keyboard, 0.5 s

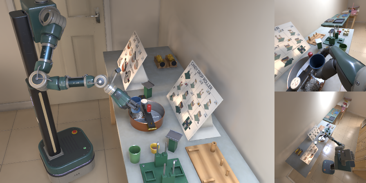R -13 882 1130, 62 72 30, 44 0 -90, 50, tips 15 12 125, 24 78 125, 6 76 125, -10 43 56, -22 42 51. Base. Camera 1048, 0 58 82, 100 0 0

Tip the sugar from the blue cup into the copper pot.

> r31 w1 x15
